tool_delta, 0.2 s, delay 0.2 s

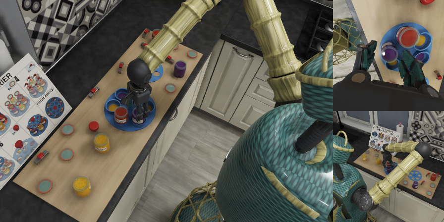R -8 992 652, -1 100 0, -54 0 84, 67. Base. Camera 2036, 9 83 55, 99 -11 0

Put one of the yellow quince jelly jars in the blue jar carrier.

R587458489500500499509 B500500500
